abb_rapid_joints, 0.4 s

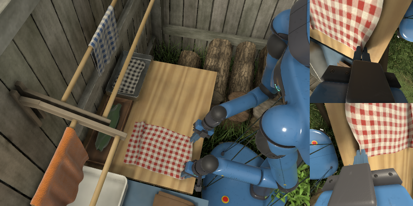R joints -46 -15 120 -4 -72 -49, 353 42 25, 42 33 -84, 89 0 45, 2. L joints 4 -29 131 0 -75 -94, 353 237 26, 45 4 -89, -89 0 -45, 7. Torso joints 667. Base. Camera 300 699 1423, 19 -50 -85, -96 -28 -5
T_ROB_R: MoveAbsJ [-45.7,-15.5,119.7,-4.3,-71.9,-48.9], vmax, fine, tool0;
T_ROB_R: g_MoveTo 1.9;
T_ROB_L: MoveAbsJ [4.5,-29.2,131.1,-0.1,-75.3,-93.8], vmax, fine, tool0;
T_ROB_L: g_MoveTo 7.4;
Set_torso [666.6];
Set_base [0.0,0.0,0.0];

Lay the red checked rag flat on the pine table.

T_ROB_R: MoveAbsJ [-45.9,-15.6,119.8,-4.0,-72.3,-48.6], vmax, fine, tool0;
T_ROB_R: g_MoveTo 0.2;
T_ROB_L: MoveAbsJ [4.6,-29.6,131.3,-0.1,-75.6,-93.9], vmax, fine, tool0;
T_ROB_L: g_MoveTo 5.3;
Set_base [0.1,-0.1,0.0];
